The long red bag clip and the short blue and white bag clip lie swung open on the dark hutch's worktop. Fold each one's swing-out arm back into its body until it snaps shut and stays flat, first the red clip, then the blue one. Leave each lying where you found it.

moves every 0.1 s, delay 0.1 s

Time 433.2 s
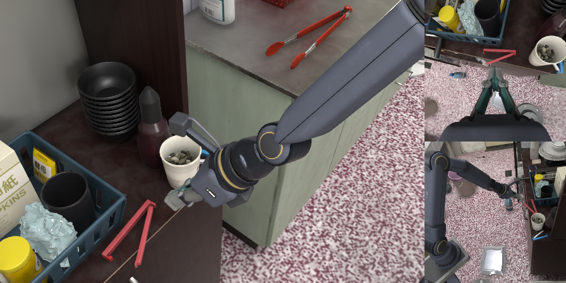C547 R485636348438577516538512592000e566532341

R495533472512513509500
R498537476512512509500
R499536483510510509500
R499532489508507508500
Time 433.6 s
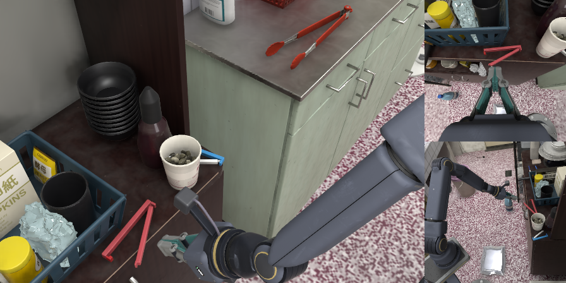C547 R482653335434562544556502583000e560552320

R499524494506504505500
R499514498503502503500
R499506500
R499502500
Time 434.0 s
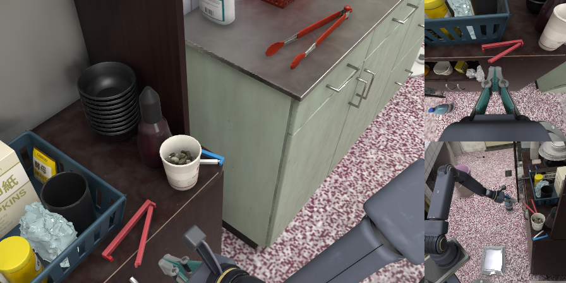C547 R482662333433553552561500579000e557566311

R499500499500500500500
hold
R500500500
R496504503
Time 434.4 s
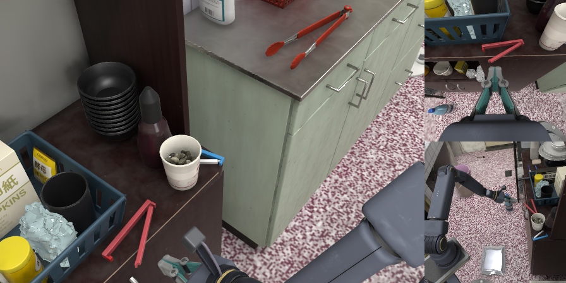C547 R482662333433553552561500579000e557567311

R490511507500499500500
R485516511
R481517514500498500500
R481515513
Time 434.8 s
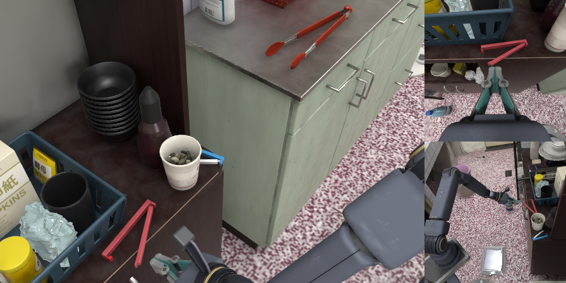C547 R477667337432553551561500580000e554571312

R482510512500499500500
R482504511500499500500
R483501511
R484500511
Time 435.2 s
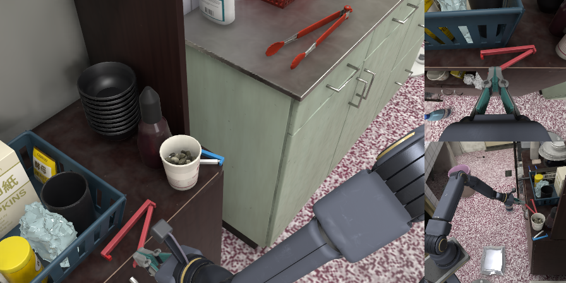C547 R468671342432553550559500581000e549578316

R483500510
R483500510
R484500510
R486500508
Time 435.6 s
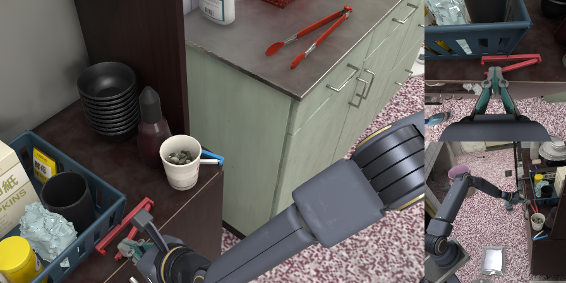C547 R461671346432553550559500581000e545580320

R489500507
R491500504
R494500503
R497500502
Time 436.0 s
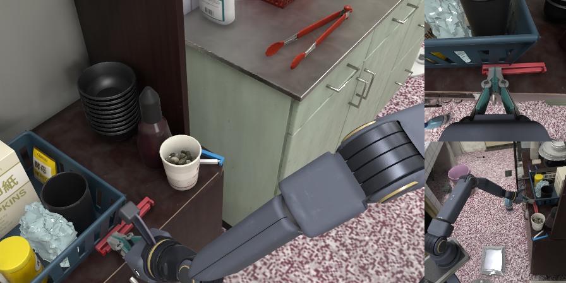C547 R456671349432553550559500581000e542582324

R499500501
hold
hold
R510493498500500500536e507491490
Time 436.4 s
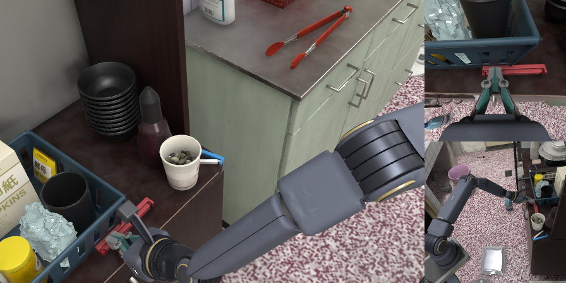C547 R456671349432553550559500581000e542582325

R521486497500499500500
R533481500500496500500
R542481508500494500500e521465486
R542486515500494499500e507461513
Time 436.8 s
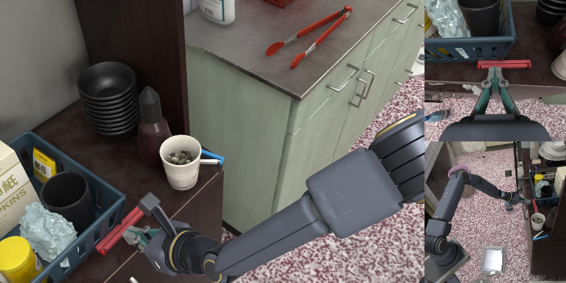C547 R467664349429553547555500583000e548574319

R537490518500494499500e489460548
R534491519500493499500e482465568
R535489524500491499500e485472577
R537489530500490500500e491479578
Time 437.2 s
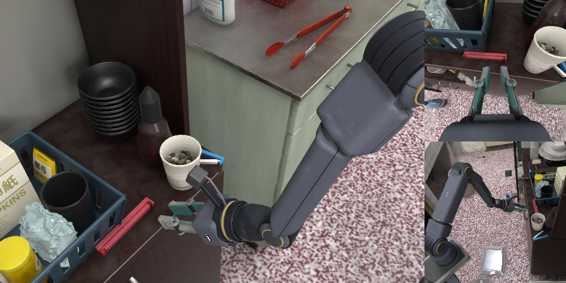C547 R482660356426554541548499588021e546558335

R537490535499490500500e497486575
R534492539499490500500e503490569
R529494543500490500500e508494567
R525496546500490500500e515497571
